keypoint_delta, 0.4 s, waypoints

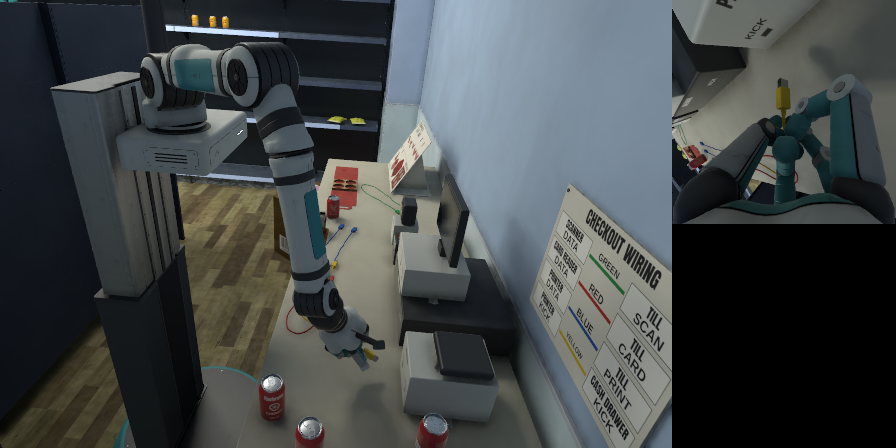R 86 691 708, 39 84 37, -92 39 8, 20, tips 0 22 113, 19 -10 106, 5 7 146, 15 -19 83, -8 -3 147. Base. Camera 760, 2 46 89, 100 -5 0

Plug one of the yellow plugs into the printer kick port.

R483512492536471502534479522t500503496i500500499m500500500r498501511l500500500 B500500500
